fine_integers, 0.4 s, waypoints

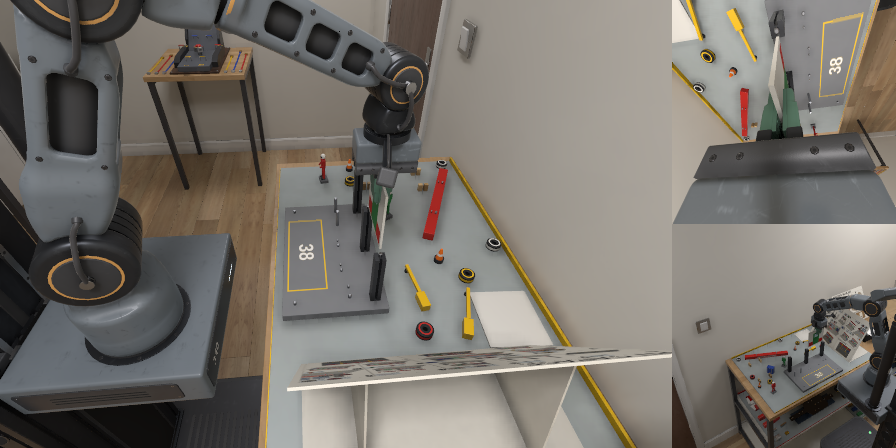R 466 121 257, 0 0 -100, -100 0 0, 3. Base. Camera 347 -345 609, 7 74 -67, 100 -9 1
46648,12057,25692,-22214,22212,6,339,0,0,0

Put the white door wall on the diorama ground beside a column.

46585,12134,24617,-22216,22214,15,33,21,0,0
